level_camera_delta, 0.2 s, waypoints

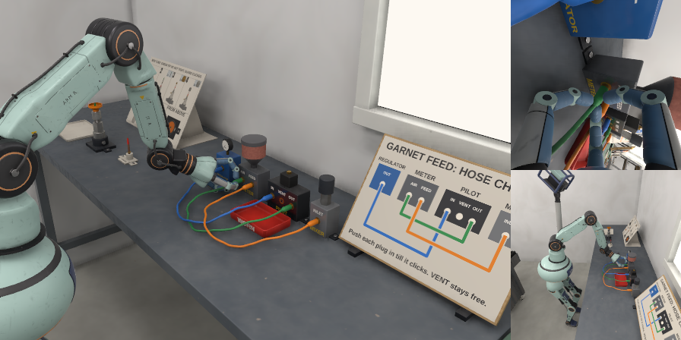R -57 645 1310, 84 49 23, 54 -78 -32, 12, tips 0 -13 133, 17 10 133, -9 5 133. Base. Camera 1533, 0 42 91, 100 0 0

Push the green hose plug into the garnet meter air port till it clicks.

R502499503500500500488t500521484i475486477m524486474 B500500500
